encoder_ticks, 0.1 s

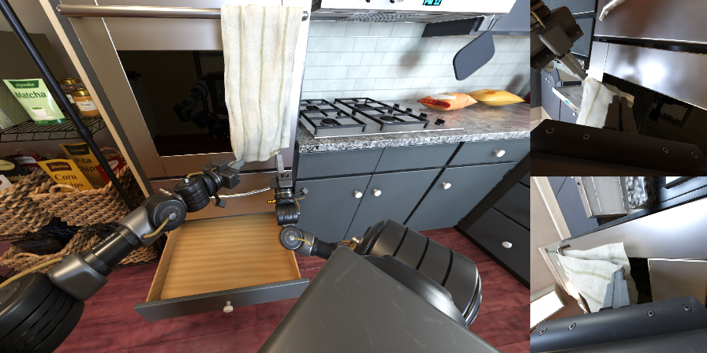R joints 1 36 -19 116 64 6 -85, 490 -499 872, 61 -43 67, 54 -39 -75, 0. L joints 74 -15 -82 67 -6 -10 -108, 556 -365 882, 29 -95 -7, 96 29 -1, 2. Torso joints 497. Camera 113 -61 1208, 58 -56 -59, -70 -72 0
2055,2452,1835,3365,2779,2118,1080,0,2893,1880,1111,2813,1982,1938,821,2,497

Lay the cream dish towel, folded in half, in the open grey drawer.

2034,2451,1831,3408,2786,2120,1050,0,2893,1880,1111,2813,1982,1938,821,0,497
